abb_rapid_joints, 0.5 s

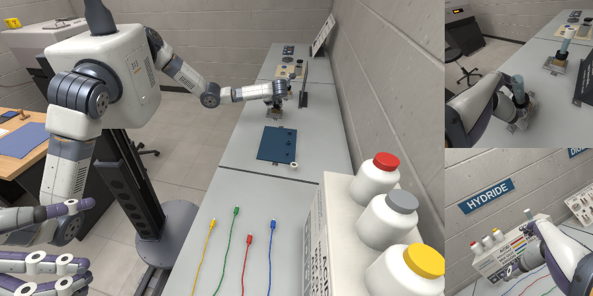R joints -20 28 96 129 91 -81 47, 262 -539 1272, 82 45 -35, 54 -82 21, 96, tips 15 -12 123, 21 106 124, 4 106 125, -13 107 122, -28 104 102. L joints 38 9 -6 61 -35 -100 132, 635 425 916, 39 31 -87, 62 -78 0, 34, tips 15 -21 124, 24 -69 125, 6 -71 125, -10 -40 61, -21 -39 55. Torso joints 798. Base. Camera 464 -655 1513, -11 75 -65, 99 9 -6
T_ROB_R: MoveAbsJ [-19.7,28.4,95.6,128.6,90.7,-81.3,46.6], vmax, fine, tool0;
T_ROB_R: g_MoveTo 96.0;
T_ROB_R: Set_thumb [14.9,-12.0,123.1];
T_ROB_R: Set_index [21.1,105.6,124.2];
T_ROB_R: Set_middle [3.9,106.3,125.3];
T_ROB_R: Set_ring [-12.5,106.7,121.6];
T_ROB_R: Set_little [-28.1,104.4,102.2];
T_ROB_L: MoveAbsJ [38.4,9.3,-6.5,61.1,-35.5,-100.5,131.6], vmax, fine, tool0;
T_ROB_L: g_MoveTo 34.2;
T_ROB_L: Set_thumb [15.1,-21.0,124.3];
T_ROB_L: Set_index [23.7,-69.5,125.4];
T_ROB_L: Set_middle [5.9,-70.8,124.7];
T_ROB_L: Set_ring [-9.8,-39.7,60.6];
T_ROB_L: Set_little [-20.9,-39.2,54.9];
Set_torso [798.3];
Set_base [0.0,0.0,0.0];

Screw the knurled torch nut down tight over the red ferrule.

T_ROB_R: MoveAbsJ [-19.7,28.3,95.6,128.7,90.7,-81.3,46.6], vmax, fine, tool0;
T_ROB_L: MoveAbsJ [19.8,25.7,-7.8,87.5,-8.7,-74.7,96.7], vmax, fine, tool0;
T_ROB_L: g_MoveTo 19.1;
T_ROB_L: Set_thumb [17.1,-50.1,115.2];
T_ROB_L: Set_index [21.8,-53.9,121.4];
T_ROB_L: Set_middle [5.8,-57.8,120.2];
T_ROB_L: Set_ring [-9.7,-41.0,57.0];
T_ROB_L: Set_little [-21.2,-40.7,52.2];
Set_base [0.0,0.1,0.0];
